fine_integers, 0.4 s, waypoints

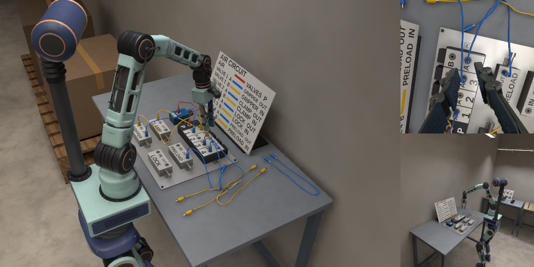R 482 156 192, 8 -15 -98, -89 -45 0, 28. Base. Camera -199 -984 1161, 39 69 -61, 88 -48 1
48191,15646,19157,25926,-15908,2266,2783,0,0,0

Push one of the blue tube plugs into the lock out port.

49021,6698,19344,24245,-21815,-2423,2783,-3,-7,0
